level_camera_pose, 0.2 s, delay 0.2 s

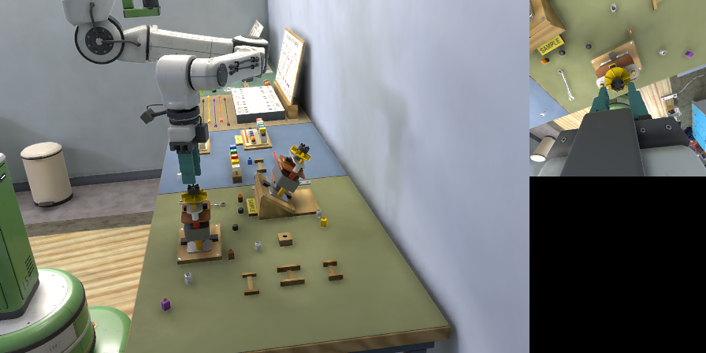R -189 423 999, 0 100 0, -13 0 -99, 36. Base. Camera 608, -2 40 92, 100 6 0
R453606500500600500487500401036 B500500500

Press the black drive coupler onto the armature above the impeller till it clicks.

R447588495500600500487500401060
